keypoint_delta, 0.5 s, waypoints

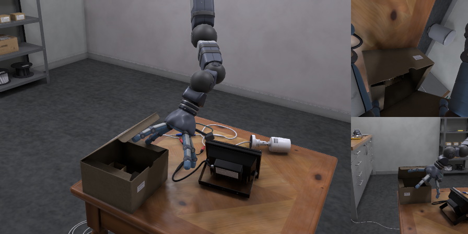R -11 548 846, -42 80 -43, -75 -58 -33, 150, tips 0 -112 127, 115 0 129, 0 114 129, -116 1 127. Camera 678, 2 44 90, 100 -4 0

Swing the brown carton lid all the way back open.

R448474494525468414473527579t500499499i499500500m500501500r505495504
